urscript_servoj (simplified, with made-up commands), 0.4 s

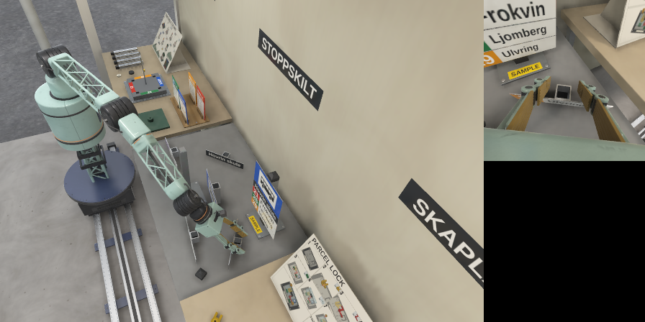R joints 70 82 38 -133 -33 110, 598 -1139 45, 57 -37 -74, -55 -84 0, 76. Torso joints 148. Base. Camera 258 -1764 1379, 30 60 -74, 91 -41 4
servoj([1.2155, 1.4272, 0.6555, -2.3212, -0.5844, 1.9112])
rq_move(145)
set_torso([0.148])
set_base([0.000, 0.000, 0.0000])

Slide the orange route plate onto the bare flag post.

servoj([1.2154, 1.4278, 0.6590, -2.3081, -0.5776, 1.8997])
rq_move(203)
set_base([0.000, 0.000, -0.0001])
